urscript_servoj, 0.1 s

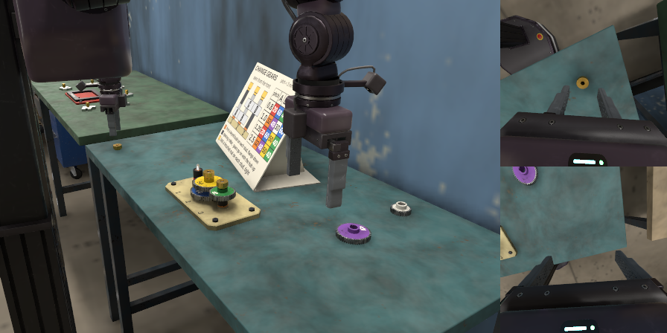R joints 8 112 -25 121 -65 10 117, 330 -438 1090, 0 0 -100, 0 -100 0, 110. L joints 88 128 -128 119 -53 -17 -124, 133 481 928, 0 1 -100, 32 95 1, 49. Torso joints 881. Base. Camera 15 -965 1362, 35 86 -38, 93 -38 0
servoj([0.1410, 1.9508, -0.4338, 2.1142, -1.1395, 0.1830, 2.0446]) # right
rq_move(0) # right
servoj([1.5356, 2.2427, -2.2334, 2.0802, -0.9321, -0.2995, -2.1697]) # left
rq_move(142) # left
set_torso([0.881])
set_base([0.000, 0.000, 0.0000])

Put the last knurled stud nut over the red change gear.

servoj([0.1374, 1.9484, -0.4287, 2.1122, -1.1422, 0.1825, 2.0445]) # right
servoj([1.5446, 2.2206, -2.2716, 2.0592, -0.8998, -0.3046, -2.1733]) # left
set_base([0.000, 0.000, 0.0001])
